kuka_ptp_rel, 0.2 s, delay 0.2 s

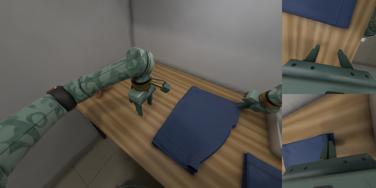R joints 93 73 -95 87 -117 61 -145, 578 -489 810, 40 -1 -92, -49 -84 -21, 2. L joints 78 16 -62 105 128 -138 13, 451 21 891, -7 -13 -99, -86 50 -1, 60. Torso joints 227. Base. Head 7 47. Camera 195 9 1259, 67 8 -74, 12 -99 0

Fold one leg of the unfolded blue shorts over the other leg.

R: GRIP(0.0)
